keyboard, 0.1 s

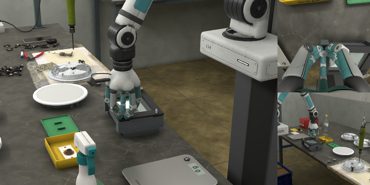R -49 629 1313, 0 100 0, 57 0 82, 20, tips 0 -18 146, 17 -4 145, 12 14 145, -12 14 146, -18 -6 146. Camera 716, 0 39 92, 100 0 0

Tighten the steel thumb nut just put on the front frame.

> x15 thumb 0 -4 3 index 3 -3 2 middle 4 2 2 ring -1 6 4 little -5 0 3
